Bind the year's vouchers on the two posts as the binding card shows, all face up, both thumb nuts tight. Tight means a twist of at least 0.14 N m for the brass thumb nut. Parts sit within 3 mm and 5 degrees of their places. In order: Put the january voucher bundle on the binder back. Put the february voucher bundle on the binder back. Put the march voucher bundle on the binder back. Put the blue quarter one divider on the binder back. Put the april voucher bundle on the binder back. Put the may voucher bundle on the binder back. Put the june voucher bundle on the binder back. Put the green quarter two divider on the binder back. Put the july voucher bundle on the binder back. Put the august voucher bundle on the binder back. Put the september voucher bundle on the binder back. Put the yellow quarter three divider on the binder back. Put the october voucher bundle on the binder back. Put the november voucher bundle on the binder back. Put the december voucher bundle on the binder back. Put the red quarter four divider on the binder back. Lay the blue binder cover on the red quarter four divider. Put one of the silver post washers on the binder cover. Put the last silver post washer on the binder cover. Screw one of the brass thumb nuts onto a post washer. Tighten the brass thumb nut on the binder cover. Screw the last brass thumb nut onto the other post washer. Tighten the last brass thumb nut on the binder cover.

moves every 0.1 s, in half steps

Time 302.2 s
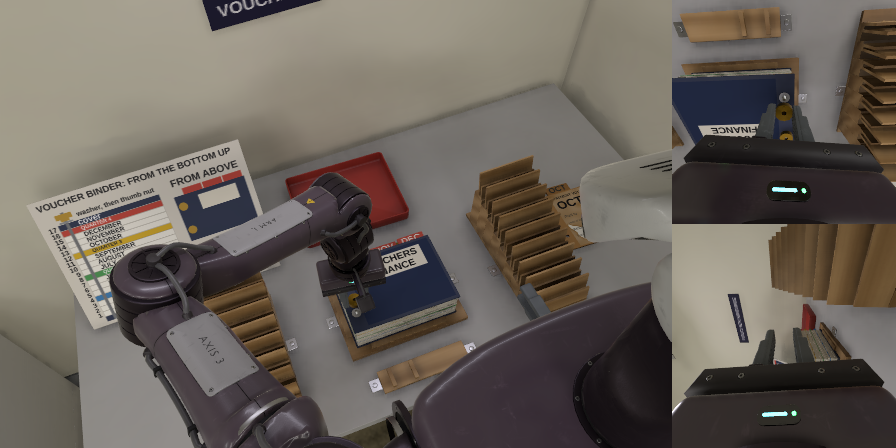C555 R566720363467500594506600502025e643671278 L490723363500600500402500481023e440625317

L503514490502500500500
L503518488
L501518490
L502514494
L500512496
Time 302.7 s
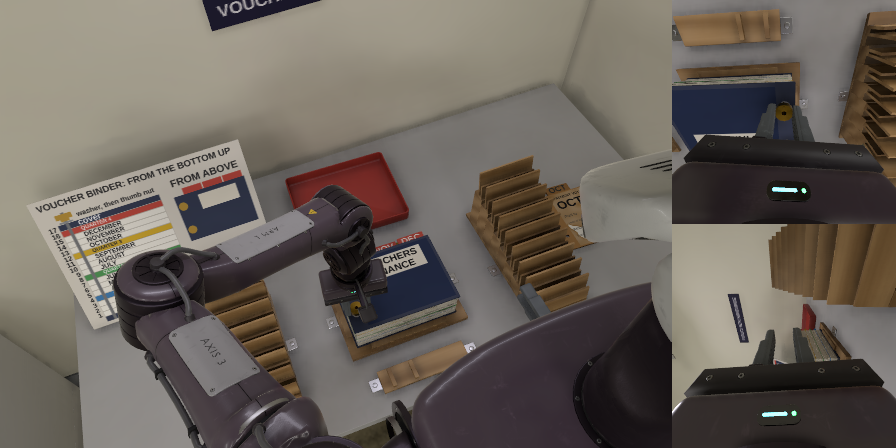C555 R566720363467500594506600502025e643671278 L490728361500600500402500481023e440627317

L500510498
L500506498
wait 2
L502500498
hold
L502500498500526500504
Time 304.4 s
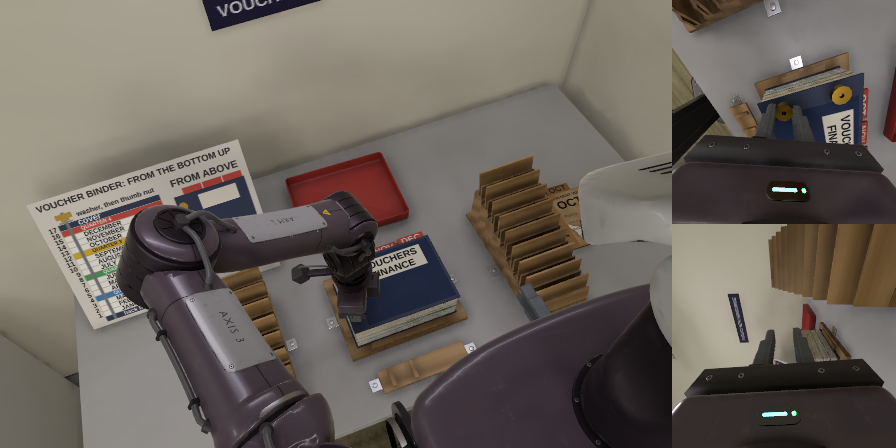C555 R566720363467500594506600502025e643671278 L490729361500600500517500599023e446613322

L500500498500612500500e502498502
L500500498500612500500e502498502
L502500498500610500500e502500502
L502500498500610500500e500506500
L502500498500612500500e500500500
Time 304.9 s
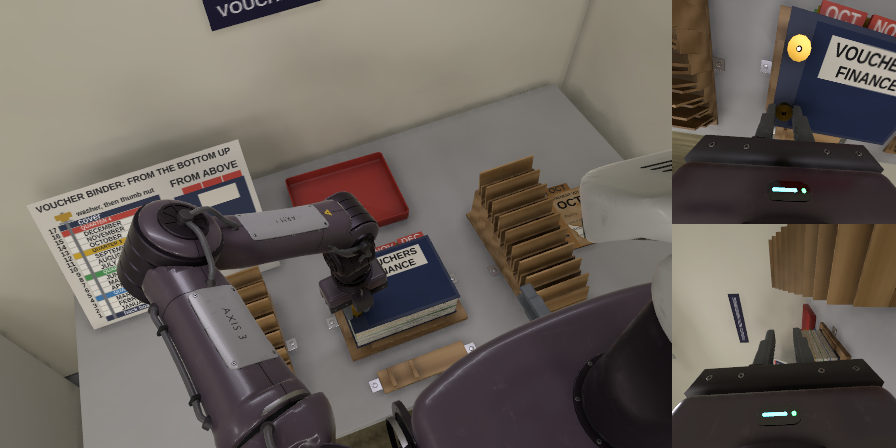C555 R566720363467500594506600502025e643671278 L490729361500600501594500534023e446613323

L502500498500612500500e502500502
L502500498500610502500e502506502
L502500498500610502500e502502502
L502500498500612500500e502500502
L502500498500612500500e500502500
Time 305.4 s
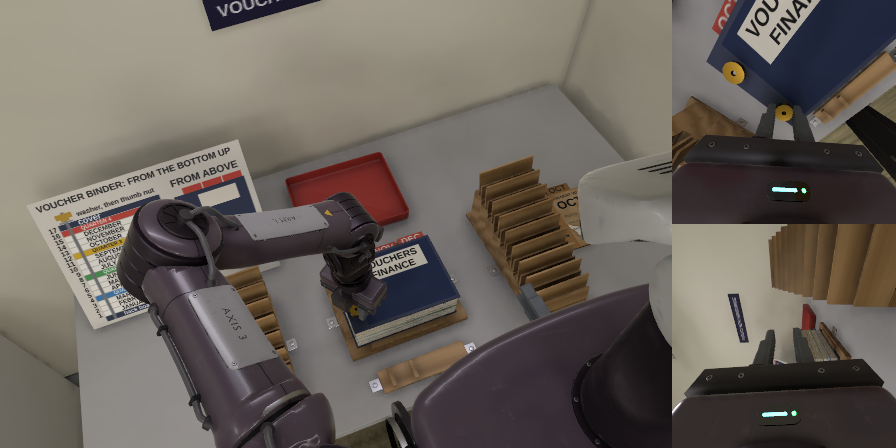C555 R566720363467500594506600502025e643671278 L490729361500600501575500434023e447612323

L502500498500610500500e502500502
L502500498500612500500e502502502
L502500498500612502500e502506502
L502500498500610502500e506502504
L502500498500610500500
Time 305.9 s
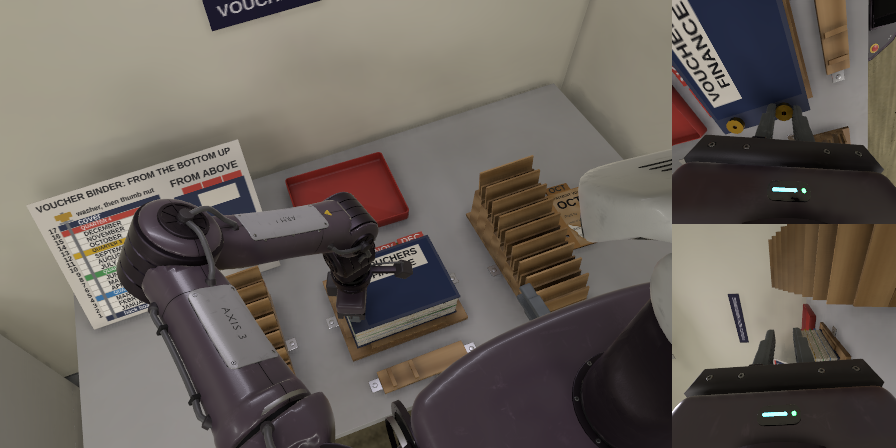C555 R566720363467500594506600502025e643671278 L490729361500600501480501402023e447612323

L502500498500586500500
L502500498500542500500
hold
hold
L500498498500500500500
hold
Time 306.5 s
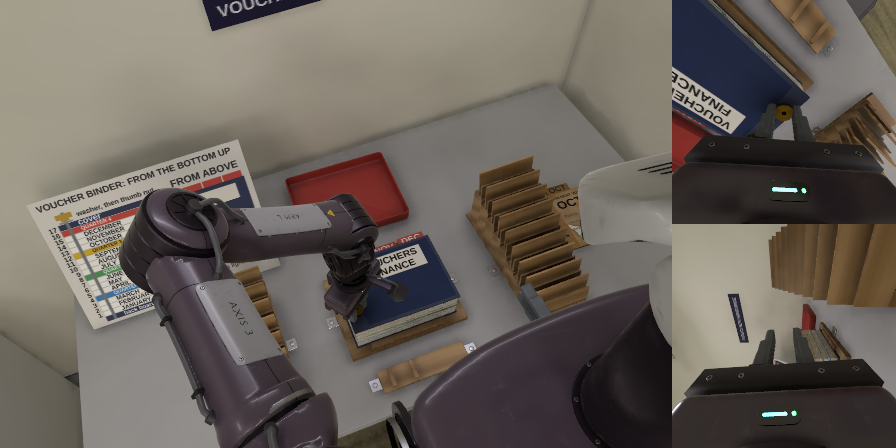C555 R566720363467500594506600502025e643671278 L490729361500600501443501418023e449609324

hold
hold
L500498498500498500514
L500498498500500500510
L500498498500500500500
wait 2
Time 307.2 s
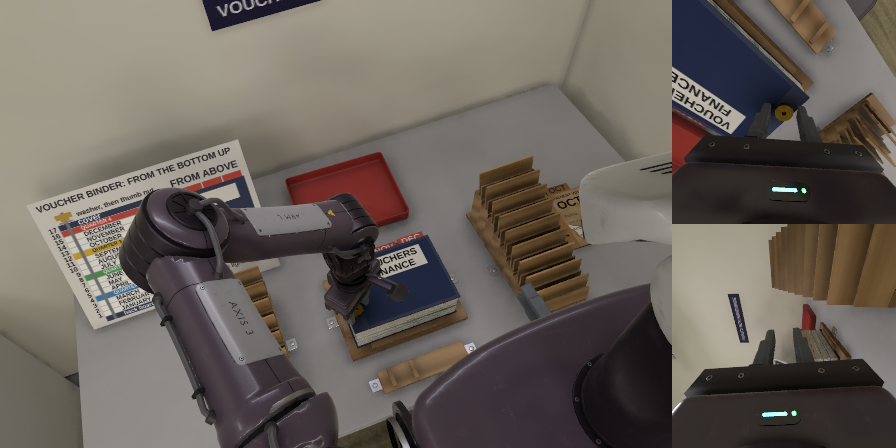C555 R566720363467500594506600502025e643671278 L490729361500600501443501418037e449609324

hold
L500500498500496500500
L500500498500462500500
L502500498500418500500
L502500498500394500500
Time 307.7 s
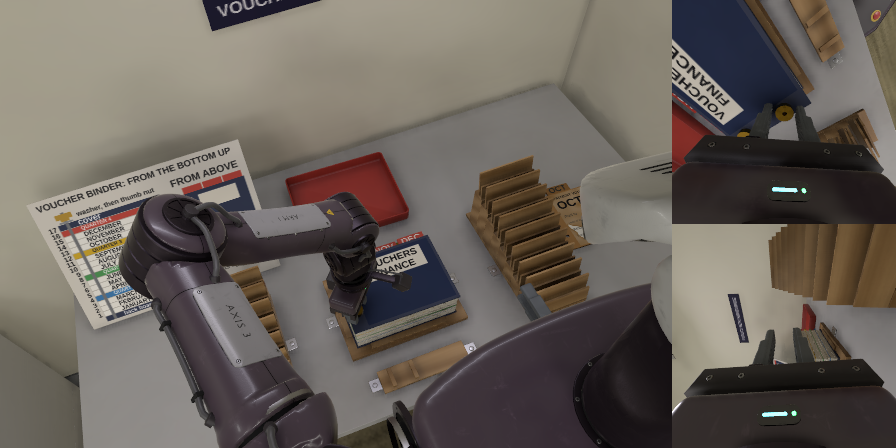C555 R566720363467500594506600502025e643671278 L490730361500600500471500404033e447612323

L500500498502388500500
L498500498502390500500
L498498498500390498500
L500498498500388498500
L502500498500388500500
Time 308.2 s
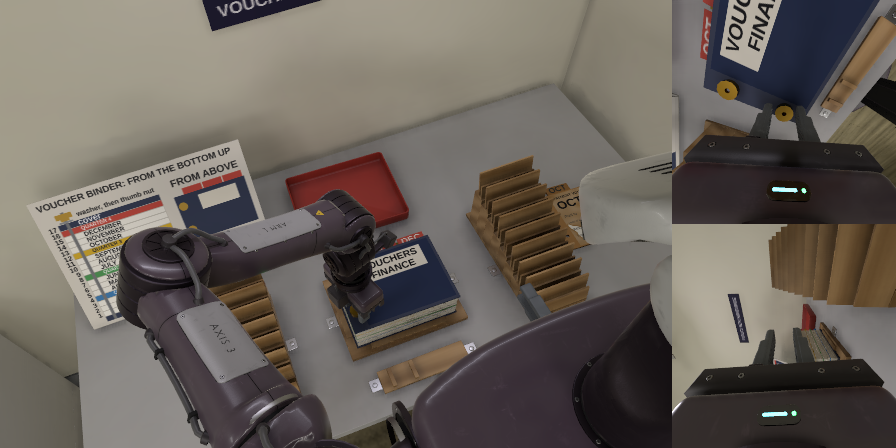C555 R566720363467500594506600502025e643671278 L490729361500600501570500428033e442621319

L500500496500390500500e494524492
L500498498502390500500
L500498498502390500500
L500500498500390500500
L500500498500390500500
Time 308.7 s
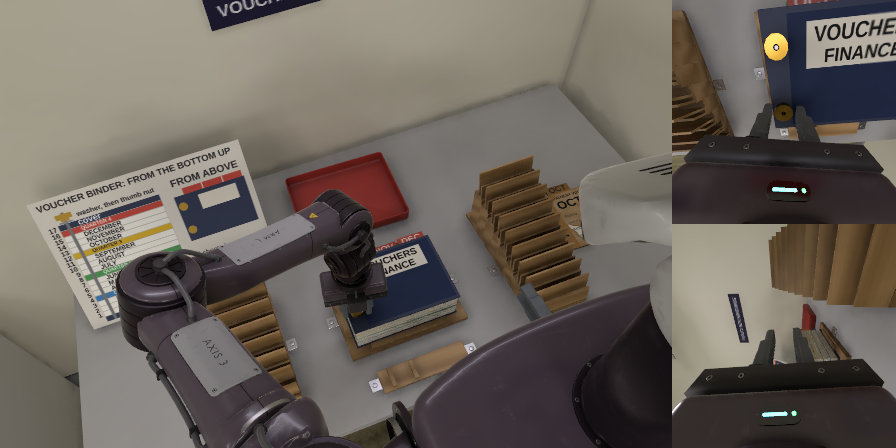C555 R566720363467500594506600502025e643671278 L490730361500600501597500525033e440629316

L500500498500388500500
L500498498500388500500
L500498498500390500500e499522492
L500500498502390500500e500504498
L500500498502390500500e500498500
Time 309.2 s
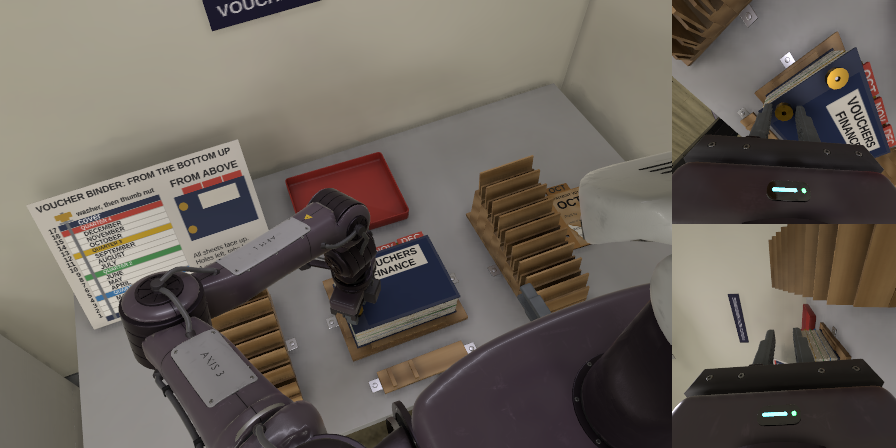C555 R566720363467500594506600502025e643671278 L490730361500600501526499597033e439635314

L500498498500388498500e502496504
L500500496500388498500e502502502
L500498498500390500500e502502502
L500498498500390500500e502500502
L500498498500388500500e502498502
